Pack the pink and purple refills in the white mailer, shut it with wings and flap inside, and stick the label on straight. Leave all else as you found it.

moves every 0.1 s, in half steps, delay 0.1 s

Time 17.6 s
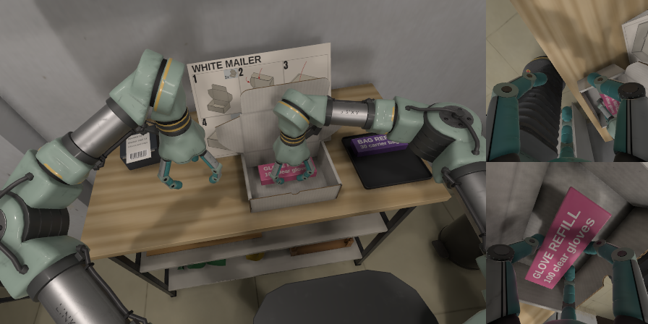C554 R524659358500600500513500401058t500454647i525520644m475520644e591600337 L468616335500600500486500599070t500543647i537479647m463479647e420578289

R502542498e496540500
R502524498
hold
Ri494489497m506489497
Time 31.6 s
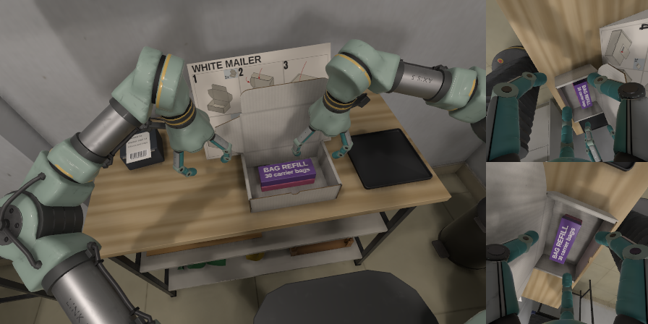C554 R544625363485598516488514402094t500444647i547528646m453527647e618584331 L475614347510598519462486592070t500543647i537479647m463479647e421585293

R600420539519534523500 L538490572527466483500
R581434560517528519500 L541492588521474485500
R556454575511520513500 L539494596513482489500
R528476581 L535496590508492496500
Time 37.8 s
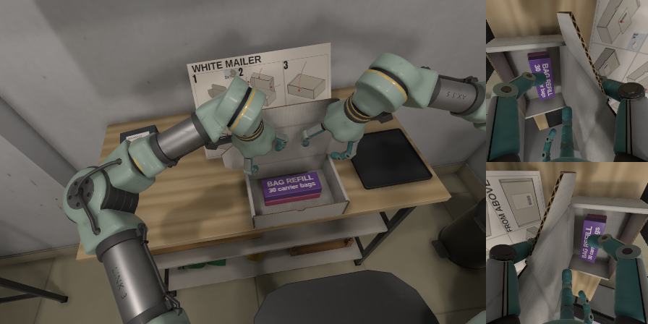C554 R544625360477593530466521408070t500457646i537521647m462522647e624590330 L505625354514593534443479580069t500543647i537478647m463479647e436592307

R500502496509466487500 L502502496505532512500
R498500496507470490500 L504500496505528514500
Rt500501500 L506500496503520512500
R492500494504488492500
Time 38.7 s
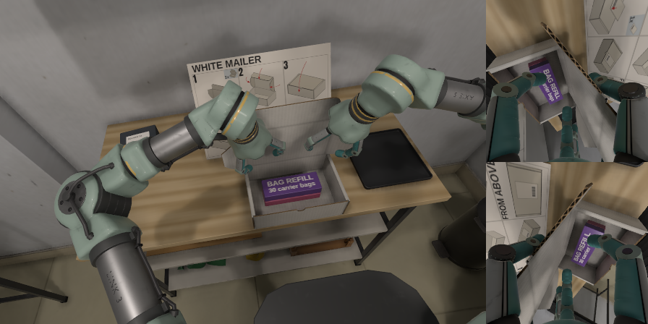C554 R545626360475592530483526405071t500456647i537521647m462522647e627590329 L503626354516592535458474587070t500543647i537478647m463479647e433593305

R498494494498508496500t500513499i489494500m510494500 L504494496498492502500
R506490494496518498500t500513500i489494500m510494500 L496490492496482500500t500499500
R512486495494528502500t500502500i491495500m510494500 L489486491494474496500
R524478499492534504500t500502499i498499499m503499499 L479480491494468492500
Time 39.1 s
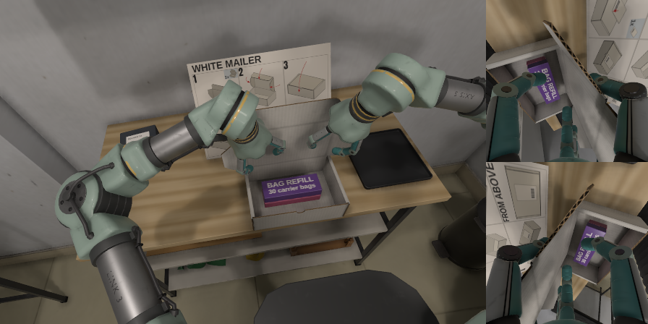C554 R546625360476592530475524406047t500467647i526515647m473516647e626589329 L503625354515592535451476584069t500542646i537478647m463479647e433592305

R536468506490538509500t500506497i493496496m507496496 L468472496493464490500t500500501
R545454516493530512500t500518494i483490492m517490492 L456462502493470488500
R545442526497514518500t500518495i482490493m517490493 L445448511493484486500t500501500
R538436528503494524500i488493495 L447448517493504484500
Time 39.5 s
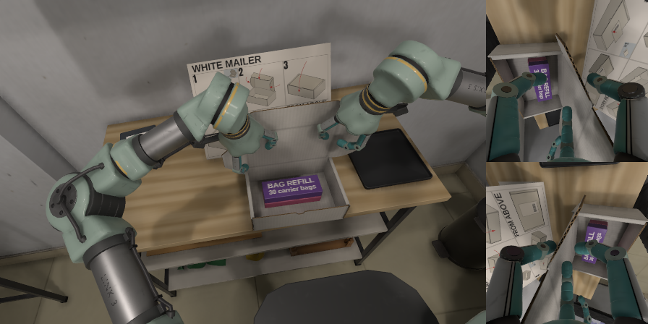C554 R552619362475592530458517411016t500481642i512507641m487507640e631588327 L497620354515593534437483575069t500543647i537478647m463479647e430590302

R523442525509478526500t500507499i493496498m507496498 L457458518493522484500
R511452519513468525500t500490505i514508507m487508507 L473472516493536486500
R505458518515462525500 L481480515493544486500
R503460516516460527500 L485482515495546486500
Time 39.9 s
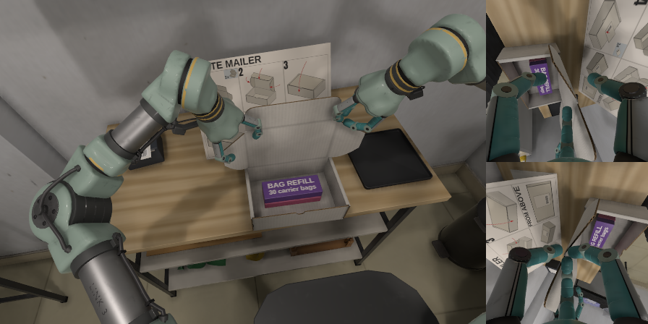C554 R554610366458586530469517406025t500478645i517510644m483510644e637591324 L491614357528592526448491585070t500543646i537478647m463479647e427590300

R503460516516460527500 L485482515495546486500
R501460516516460527500 L485482513495546486500
R501458516516462527500 L485482513495546486500
R501458516516462527500 L485482513495544486500
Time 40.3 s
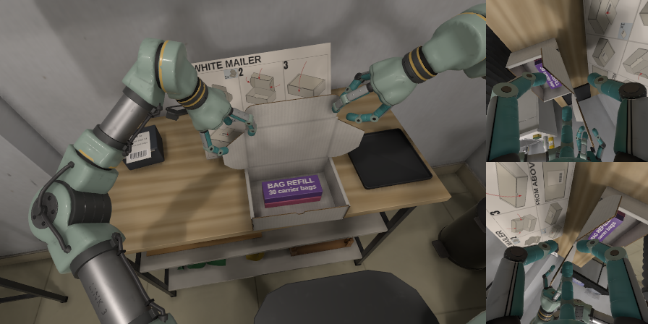C554 R554604369439576525488522403035t500474646i522513646m478513646e641595323 L489612359540590514471498596070t500543646i537478647m463479647e427589300

R501460516516462527500 L485482513493544488500
R497458518514460527500 L487482513493544488500
R489456523507462526500 L487482515493546488500
R477456527495468522500 L487484515495546486500
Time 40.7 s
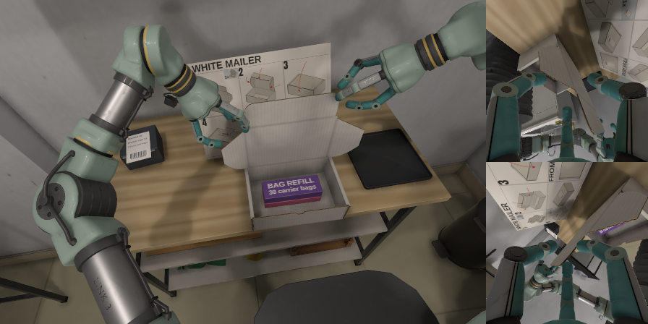C554 R553597372425564515505529404036t500474646i522513646m478514646e641599323 L487609361548587500496503600070t500543646i537478647m463479647e432586302

R462458530481478513500 L485486517495544486500
R452462533468488504500 L485494523497536488500
R446466531464496498500 L486508533498524492500
R449470527464500496500 L488514533
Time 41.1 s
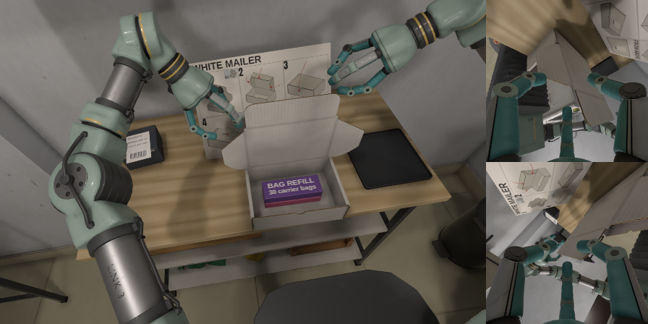C554 R547591377420561499514516402036t500474646i522513646m478513646e628593329 L485608365553584486518505598070t500543646i537478647m463479647e440581307

R457476520470502496500 L493512522
R469480514478502495500
R482488505488500497500 L500500498
hold
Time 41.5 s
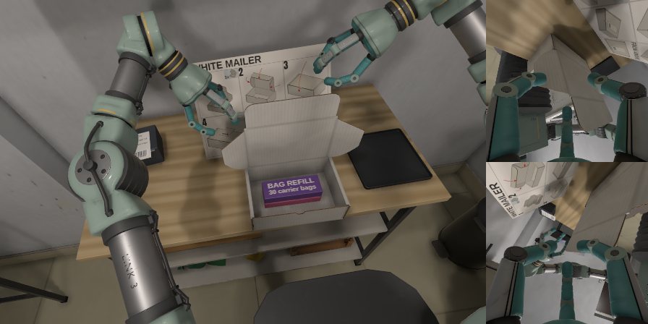C554 R541588380422562490513501401036t500474646i522513646m478513646e617586332 L484610369553583485520505598070t500543646i537478647m463479647e445580309

R498498496498500500500
hold
hold
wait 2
L502498492
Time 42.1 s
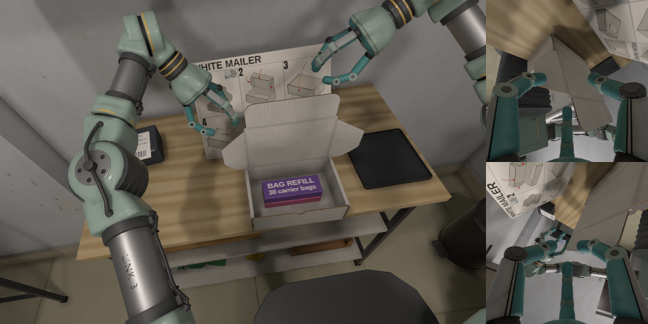C554 R540588380422561489514500401036t500474646i522513646m478513646e616586332 L483610369553583485520505598070t500543646i537478647m463479647e445580309

hold
hold
hold
R502498496 L502500494
hold
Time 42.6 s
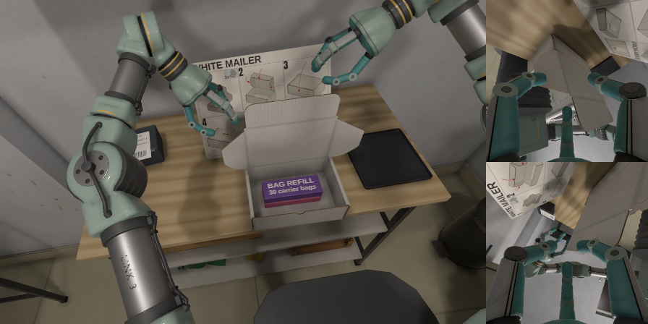C554 R540588380422561489514500401036t500474646i522513646m478513646e616586332 L484610368553583485520505598070t500543646i537478647m463479647e444581309

hold
R498504472500502500500t500504500i497499500m502498500
R495510448i497498500m503498500
R496516426498504500500t500505500i497498500m503498500
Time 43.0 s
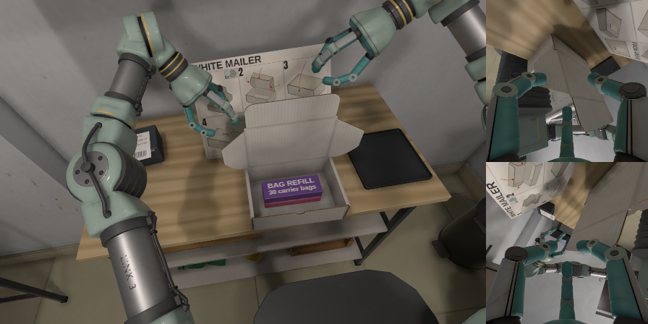C554 R540589377422562490513500401031t500477646i520512646m479512646e619588332 L484610368553583485520505598070t500543646i537478647m463479647e444581309

R496518422498504500500t500505500i497498500m503498500
R486526433498504500500t500504500i497498500m503498500e526550499
R475532447498502500500t500505500i497498500m503498500e510546501
R464538468t500504500i497498500m503498500e492542506
